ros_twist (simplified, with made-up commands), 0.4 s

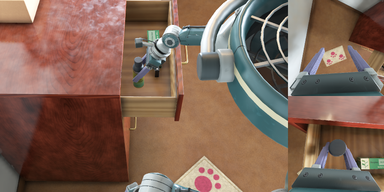R 356 -241 130, 52 -4 -86, -8 -100 0, 41. L 375 303 267, 18 -7 -98, 40 -91 14, 80. Camera 363 490 1044, -3 -57 -82, -100 4 0

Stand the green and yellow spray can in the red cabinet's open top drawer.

right_twist: {linear: {x: 0.000, y: 0.000, z: -0.046}, angular: {x: 0.00, y: 0.00, z: 0.00}}
right_gripper: {position: 0.036}
left_twist: {linear: {x: 0.000, y: 0.000, z: 0.000}, angular: {x: 0.00, y: 0.00, z: 0.00}}
left_gripper: {position: 0.080}
